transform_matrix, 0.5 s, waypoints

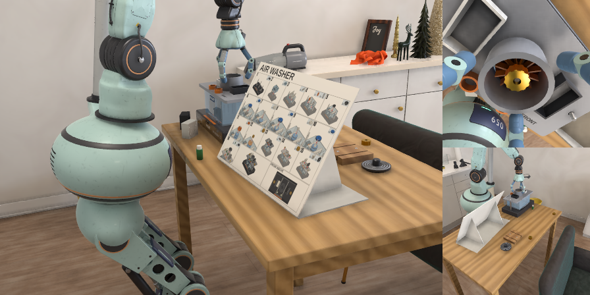R 316 144 189, -1 0 -100, 26 -97 0, 88, tips 0 -52 146, 45 26 146, -45 26 146. Base. Camera -182 -1335 496, 28 90 -34, 95 -31 -4
matrix: 0.965 0.262 -0.006 0.316 0.262 -0.965 0.000 0.144 -0.006 -0.002 -1.000 0.189; gripper: 0.088; thumb: 0.000 -0.052 0.146; index: 0.045 0.026 0.146; middle: -0.045 0.026 0.146
base: 0.000 0.000 0.000

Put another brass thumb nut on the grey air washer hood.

matrix: 0.793 0.609 0.000 0.378 0.609 -0.793 -0.001 0.161 0.000 0.001 -1.000 0.215; middle: -0.046 0.026 0.146
